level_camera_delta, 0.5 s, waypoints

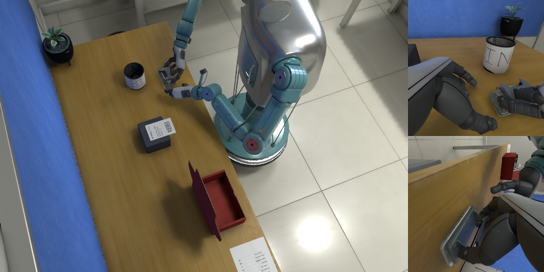R -78 1571 1058, -66 69 -28, 41 2 -91, 40, tips 14 14 124, 15 93 123, 7 45 63. L -40 1551 968, -30 71 64, 92 2 40, 48, tips 15 -4 124, 16 -90 125, 6 -44 74. Base. Camera 1600, 5 90 42, 100 -6 0

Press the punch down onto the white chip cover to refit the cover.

R500519503506500499487t502512499i502473501m500500499 L499501500500500500499t500500500i500500500m500500499 B500501500
